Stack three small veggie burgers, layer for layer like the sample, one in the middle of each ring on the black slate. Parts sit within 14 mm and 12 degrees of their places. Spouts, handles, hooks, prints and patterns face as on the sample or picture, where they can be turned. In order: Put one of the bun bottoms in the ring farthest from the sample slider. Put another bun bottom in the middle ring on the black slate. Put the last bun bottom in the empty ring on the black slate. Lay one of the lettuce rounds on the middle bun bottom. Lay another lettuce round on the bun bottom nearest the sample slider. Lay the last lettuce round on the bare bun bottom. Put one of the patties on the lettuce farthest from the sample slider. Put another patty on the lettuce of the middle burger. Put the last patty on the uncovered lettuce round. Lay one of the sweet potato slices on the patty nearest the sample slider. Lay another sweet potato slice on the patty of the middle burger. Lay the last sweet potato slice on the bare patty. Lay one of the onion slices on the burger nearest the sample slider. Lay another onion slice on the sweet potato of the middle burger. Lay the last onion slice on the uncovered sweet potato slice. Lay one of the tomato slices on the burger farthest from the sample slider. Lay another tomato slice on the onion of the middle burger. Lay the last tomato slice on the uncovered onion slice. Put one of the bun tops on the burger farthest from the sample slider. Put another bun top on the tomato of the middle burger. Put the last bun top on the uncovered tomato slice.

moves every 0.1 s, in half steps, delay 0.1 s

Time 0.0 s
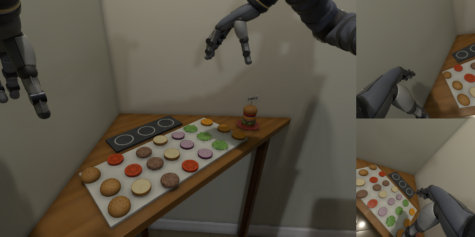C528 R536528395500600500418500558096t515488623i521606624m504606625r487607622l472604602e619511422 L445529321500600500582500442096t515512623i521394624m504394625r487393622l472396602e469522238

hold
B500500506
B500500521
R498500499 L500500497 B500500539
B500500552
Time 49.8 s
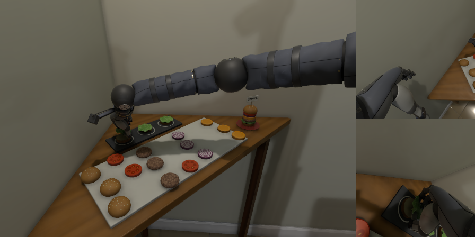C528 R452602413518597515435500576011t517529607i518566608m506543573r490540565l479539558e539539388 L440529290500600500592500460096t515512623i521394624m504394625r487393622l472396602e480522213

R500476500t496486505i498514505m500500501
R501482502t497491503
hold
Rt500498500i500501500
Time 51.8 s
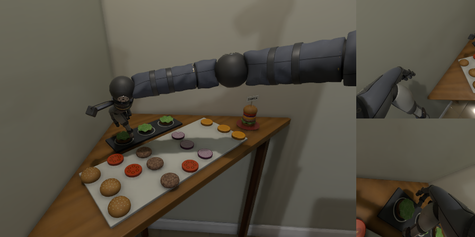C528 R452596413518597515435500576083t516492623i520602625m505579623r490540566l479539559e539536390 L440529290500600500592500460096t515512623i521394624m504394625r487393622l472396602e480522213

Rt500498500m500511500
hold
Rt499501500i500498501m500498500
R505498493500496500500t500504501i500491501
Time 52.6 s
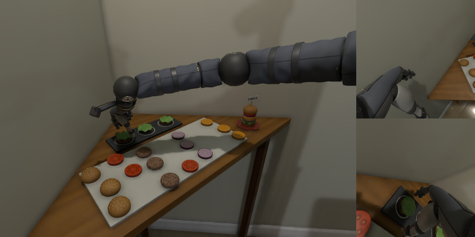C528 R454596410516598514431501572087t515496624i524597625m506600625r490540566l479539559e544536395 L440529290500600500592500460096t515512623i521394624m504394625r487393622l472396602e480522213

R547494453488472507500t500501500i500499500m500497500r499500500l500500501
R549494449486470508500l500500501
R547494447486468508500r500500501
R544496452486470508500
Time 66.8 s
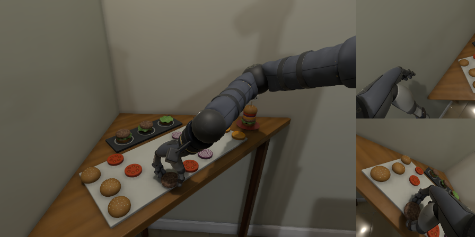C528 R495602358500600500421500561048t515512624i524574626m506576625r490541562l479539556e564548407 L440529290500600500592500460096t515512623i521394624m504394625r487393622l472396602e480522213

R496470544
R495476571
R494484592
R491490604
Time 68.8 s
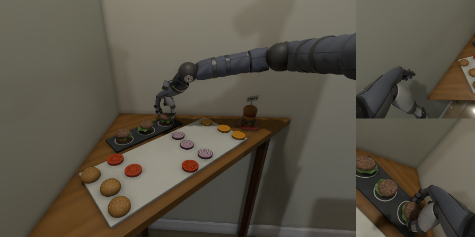C528 R488597444500600500421500561048t515512624i524574626m506576625r490541562l479539556e587533421 L440529290500600500592500460096t515512623i521394624m504394625r487393622l472396602e480522213

hold
R499504498t500502500i500499500m500499500
R499508498t500501500i500499500m500499500
R500506500t500498500i500502500m500502500
Rt500497500i500503500m500503500
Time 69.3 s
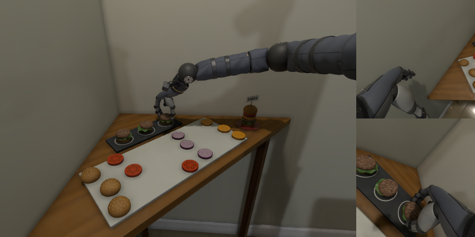C528 R488598444499600500421500561048t515512624i524575626m506576626r490541562l479539556e586534421 L440529290500600500592500460096t515512623i521394624m504394625r487393622l472396602e480522213

R503494500t500496500i500505500m500505500
R504486499t500493500i500511500m500510500r500500501l500500501
R516474498t500486500i500518500m500516500r500500502l500500502
R534470498500502500500t500490500r500499503
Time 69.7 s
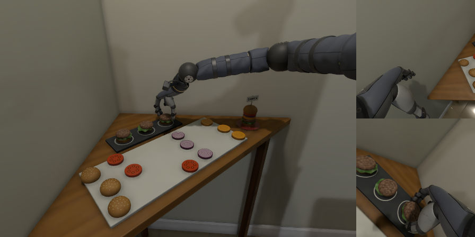C528 R488597444499600500421500561059t515507624i524581626m506582626r490541562l479539556e587533421 L440529290500600500592500460096t515512623i521394624m504394625r487393622l472396602e480522213

R560478498500504500500t500496500r500500502l500500502
R579492496500504500500r500500502
R590502495500504500500m500501500r500500501
R593504495
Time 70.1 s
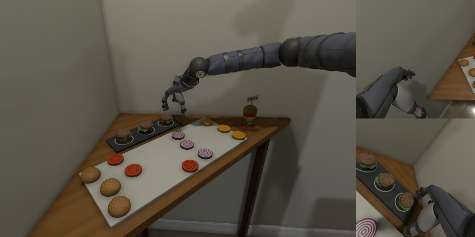C528 R500592444499600500422499563082t514498625i524595626m506594626r490541565l478539559e599530423 L440529290500600500592500460096t515512623i521394624m504394625r487393622l472396602e480522213

R593506495499504498500
R590506495497504500500
R582508494498504501500
R570510495
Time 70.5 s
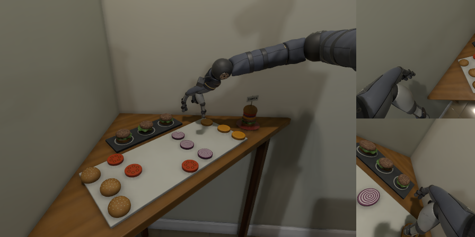C528 R520593443499600500424499565081t514498625i524595626m506595626r490541566l478539559e618525423 L440529290500600500592500460096t515512623i521394624m504394625r487393622l472396602e480522213

R547514496499502498500
R527514499
R510508500
hold
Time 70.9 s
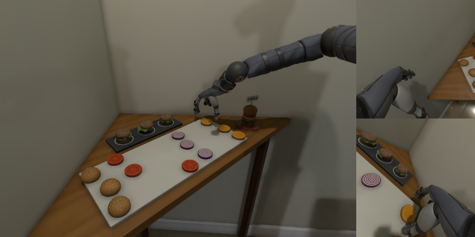C528 R532596442499600500425499567081t514498625i524595626m506595626r490541566l478539559e627522421 L440528290500600500592500460096t515512623i521394624m504394625r487393622l472396602e480522213

R500500500
hold
R500502500t501503500i500497500m500496500
R500520500502500499500t501511500i500490500m500488500
R500538500i500490500
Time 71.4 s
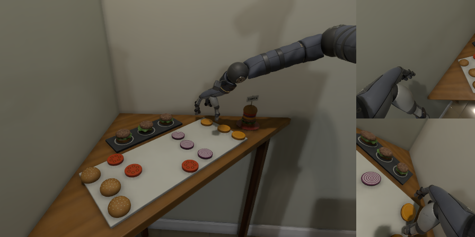C528 R532597442499600500425500567077t515500625i524593626m506593626r490541566l478539559e627522421 L440529290500600500592500460096t515512623i521394624m504394625r487393622l472396602e480522213

R500534500t500510500i500490500m500488500
R501520502t500510500i500490500m500488500
Rt500509500i500489500m500488500
Rt500509500i500488500m500489500
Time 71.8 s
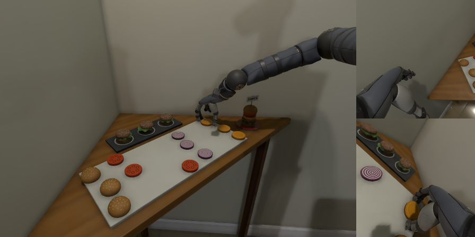C528 R532603442500600500425500567049t515514625i524579626m506577626r490541566l478539559e625524421 L440529290500600500592500460096t515512623i521394624m504394625r487393622l472396602e480522213

R500500500t500500499i500500499m500498499
Rt500502499r500500499l501500499
Rr500500497l501500498
Rt499506500i499498500m500497499
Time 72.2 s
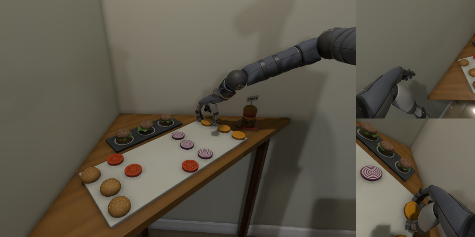C528 R532603442500600500425500567047t516513624i524577625m506575625r490541565l479539559e625524421 L440529290500600500592500460096t515512623i521394624m504394625r487393622l472396602e480522213

Rt499505500l500500498
Rr500500498
R499498498t500503500i500498500
R499490498
R496482501t500504500
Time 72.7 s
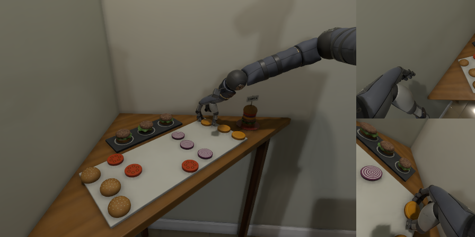C528 R532603442500600500425500567046t515514624i523575625m506575625r490540562l479539556e625524421 L440529290500600500592500460096t515512623i521394624m504394625r487393622l472396602e480522213

R483472501
R466466502
R441468503
R420474505
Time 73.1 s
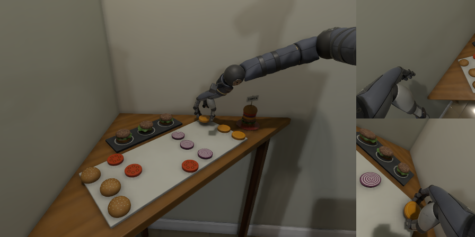C528 R528598442500600500425500567045t515514625i524575625m507574625r490540562l479539556e623524422 L440528290500600500592500460096t515512623i521394624m504394625r487393622l472396602e480522213

R407478505e421518509
R403480506e413514506
R403482506
R404486505
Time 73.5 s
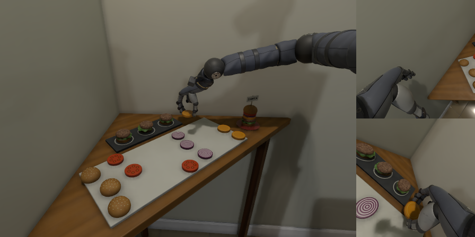C528 R509593444500600500425500567045t515514625i524575625m507574625r490540562l479539556e607528424 L440529290500600500592500460096t515512623i521394624m504394625r487393622l472396602e480522213

R416492503
R431498503
R457510504
R480516501
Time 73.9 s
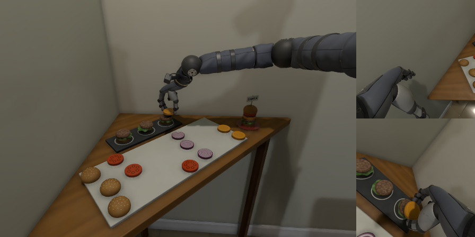C528 R490591444500600500425500567045t515514625i524575625m507574625r490540562l479539556e589531422 L440529290500600500592500460096t515512623i521394624m504394625r487393622l472396602e480522213

R496512501
R500504500501500502500
hold
hold
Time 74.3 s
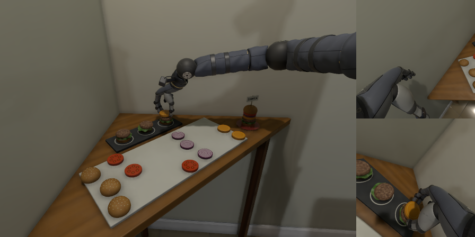C528 R488593445500600500425500567045t515514625i524575625m507574625r490540562l479539556e586532421 L440529290500600500592500460096t515512623i521394624m504394625r487393622l472396602e480522213

R500504500t501503500i500499500m500498500
R500508500t500501500i500499500m500499500
Rt500499500i500501500m500501500
Rt500498500i500502500m500502500
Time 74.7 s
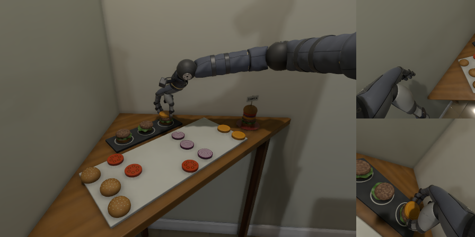C528 R488594445500600501425499567046t515514625i524575625m507575626r490540562l479539556e586533421 L440529290500600500592500460096t515512623i521394624m504394625r487393622l472396602e480522213

R502492499t500497500i500504500m500504500
R506484498t500495500i500505500m500505500
R523478494500496500500t500489500i500513500m500513500r500500502l500500502
R544476488500490500500t500487500i500516500m500517500
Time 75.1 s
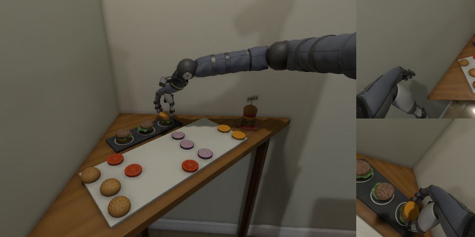C528 R488593444500600501425499567053t515511625i524579625m507579626r490540562l479539556e587532421 L440529290500600500592500460096t515512623i521394624m504394625r487393622l472396602e480522213

R569484484500486500500r500500502
R588498476500482500500r500500502l500500502
R599506473500480500500t500499500r500500502
R600508472500480500500
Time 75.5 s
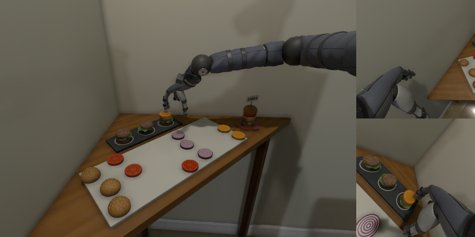C528 R499590442499600501420499560081t515498625i524594625m507595626r490540564l478539558e602529423 L440529290500600500592500460096t515512623i521394624m504394625r487393622l472396602e480522213

R600510472499480498500r500500501
R601510473497480500500l501500500
R601508473497480500500
R599510473499480498500
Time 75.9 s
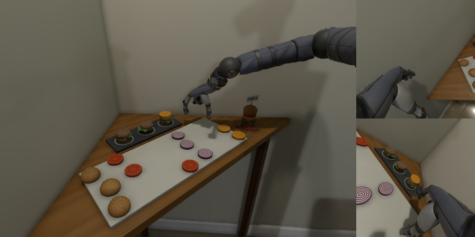C528 R524592435499600501411499546082t515498625i524595625m507595626r490540566l478539559e624522422 L440529290500600500592500460096t515512623i521394624m504394625r487393622l472396602e480522213

R590512475499482498500
R575512479500484500500
R553512486500490500500
R531514491499494498500
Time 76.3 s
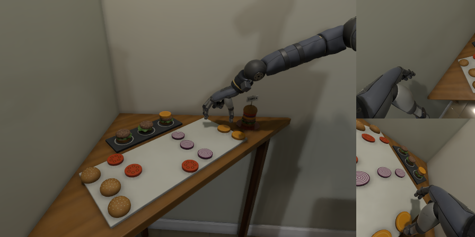C528 R544594429499600501406499533082t515498625i524595625m507595626r490540566l479539559e640514416 L440529290500600500592500460096t515512623i521394624m504394625r487393622l472396602e480522213

R513510497
hold
hold
hold
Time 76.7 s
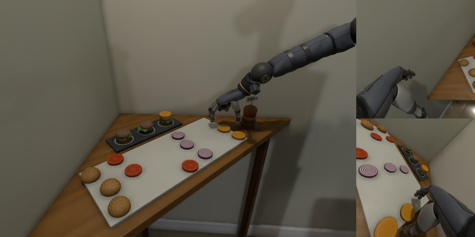C528 R548596428500600501405499531082t515498625i524595625m507595626r490540566l479539559e643512415 L440529290500600500592500460096t515512623i521394624m504394625r487393622l472396602e480522213

R499522498498500501500t500502500i500496500m500496500
R499542498t500510500i500488500m500488500
R500536500i500488500
R500520500t500509500i500488500m500488500
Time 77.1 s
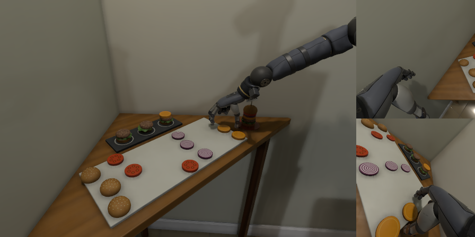C528 R548599428499600500405499531078t515499625i524592625m507593626r490540566l479539559e641513416 L440529290500600500592500460096t515512623i521394624m504394625r487393622l472396602e480522213

R500508500t500509500i500488500m500488500
Rt500509500i500488500m500488500
Rt500509500i500489500m500488500
Rt500499500i500499500m500499500
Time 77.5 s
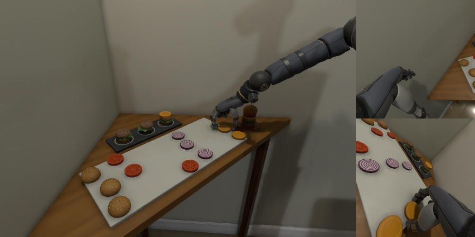C528 R548603428499600500405499531047t515512625i524574626m507575626r490540566l479539559e640514416 L440529290500600500592500460096t515512623i521394624m504394625r487393622l472396602e480522213

Rt500502499i500500499m500500498r500500499l500500499
Rr500500497l500500498
Rt500506499i500497499m500497499
Rr500500497l500500498
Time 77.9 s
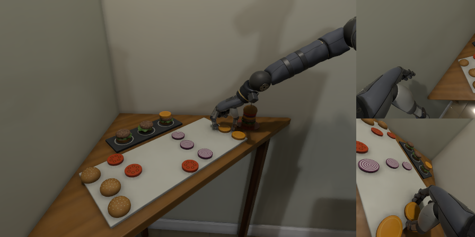C528 R548603428499600500405499531047t515511625i524573625m507574625r490540565l479539559e640514416 L440529290500600500592500460096t515512623i521394624m504394625r487393622l472396602e480522213

R500498500r500501498
R500490500t501504500i499498500
R494482499l500501499
R482474499
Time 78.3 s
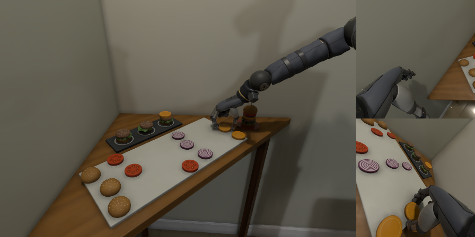C528 R548603428499600500405499531045t515512624i524572625m507573625r490541562l479539557e640514416 L440529290500600500592500460096t515512623i521394624m504394625r487393622l472396602e480522213

R463468499
R438472498
R416480500500502500500
R404486502
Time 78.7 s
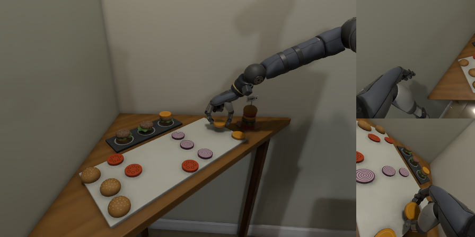C528 R542597428499600500405499531045t516512624i523572625m507573625r490541562l478540556e636516418 L440528290500600500592500460096t515512623i521394624m504394625r487393622l472396602e480522213

R400488500500502500500
R399488498500504500500e411530520
R399488498
R399486501503502500500
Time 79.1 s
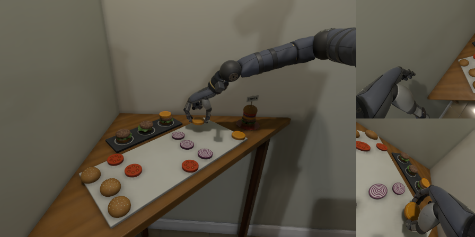C528 R518594428500600499406500533045t516512624i523572625m507573625r490541562l478540556e619525423 L440529290500600500592500460096t515512623i521394624m504394625r487393622l472396602e480522213

R400490500
R400490500501504502500
R400490500
R400490500501502502500
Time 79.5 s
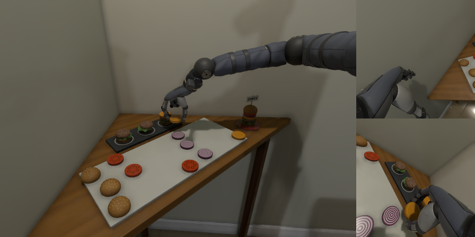C528 R496591428500600500406500535045t516512624i523572625m507573625r490541562l478540556e598530423 L440529290500600500592500460096t515512623i521394624m504394625r487393622l472396602e480522213

R402490499500502500500
R413496497
R430506499501502502500
R457514501
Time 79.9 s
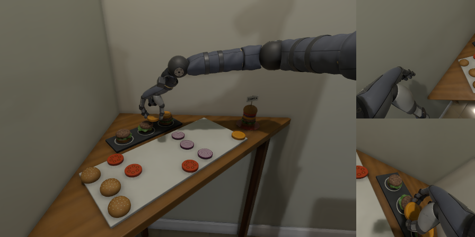C528 R475590428500600499407500536045t516512624i523572625m507573625r490541562l478540556e578532419 L440529290500600500592500460096t515512623i521394624m504394625r487393622l472396602e480522213

R480518501t499504500i500498500
R496512501
R500504500
hold
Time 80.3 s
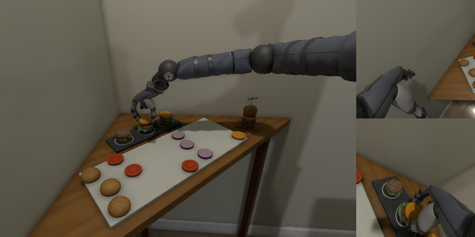C528 R468593428499600500407499536045t515512624i524572625m507573625r490541562l478540556e571534416 L440529290500600500592500460096t515512623i521394624m504394625r487393622l472396602e480522213

hold
R500504500t500503500m500499500
R500508500t500501500i500499500
Rt500499500i500501500m500501500
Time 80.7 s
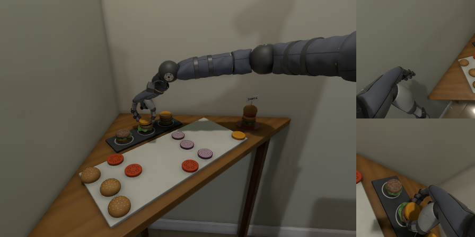C528 R468594428499600500407499537045t515512624i524572625m507573625r490541562l478540556e571534416 L440529290500600500592500460096t515512623i521394624m504394625r487393622l472396602e480522213

Rt500498500i500502500m500502500
R503492500t500497500i500504500m500504500
R507484499t500496500i500505500m500505500
R520478497t500489500i500515500m500514500r500500502l500500501
